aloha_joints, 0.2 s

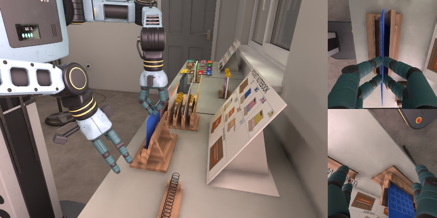R joints 73 56 -105 131 -131 57 127, 366 -105 111, 25 28 -93, -75 66 0, 112, tips 19 -66 131, 19 66 131, -19 66 131, -19 -66 131. L joints 91 31 -105 105 -94 75 75, 433 79 161, 1 0 -100, 100 1 1, 0, tips 19 5 129, 19 -5 130, -19 -5 130, -19 5 130. Torso joints 738. Base. Camera 603 -532 434, -20 90 -39, 97 23 1
[1.583, 0.542, -1.841, 1.827, -1.645, 1.305, 1.307, 0.00, 0.019, 0.005, 0.129, 0.019, -0.005, 0.130, -0.019, -0.005, 0.130, -0.019, 0.005, 0.130, 1.272, 0.981, -1.837, 2.295, -2.288, 0.994, 2.224, 1.00, 0.019, -0.066, 0.131, 0.019, 0.066, 0.131, -0.019, 0.066, 0.131, -0.019, -0.066, 0.131, 0.738, 0.000, 0.000, 0.000]

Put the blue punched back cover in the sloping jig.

[1.569, 0.543, -1.863, 1.828, -1.667, 1.278, 1.314, 0.00, 0.019, -0.018, 0.114, 0.019, 0.031, 0.101, -0.019, 0.031, 0.101, -0.019, -0.031, 0.100, 1.268, 0.979, -1.839, 2.291, -2.292, 0.992, 2.225, 1.00, 0.019, -0.066, 0.131, 0.019, 0.066, 0.131, -0.019, 0.066, 0.131, -0.019, -0.066, 0.131, 0.740, 0.000, 0.000, 0.000]
